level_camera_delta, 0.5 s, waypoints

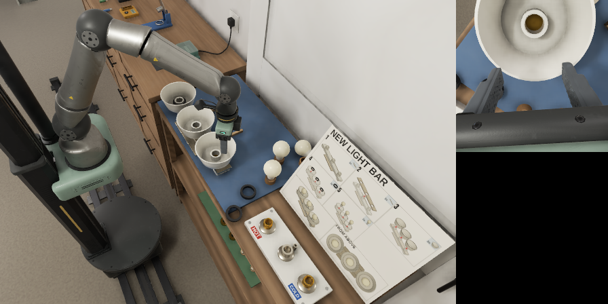R -1 807 685, -1 100 0, 20 0 98, 66. Base. Camera 953, 0 78 62, 100 -1 0

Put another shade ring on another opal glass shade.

R567524397500437499500
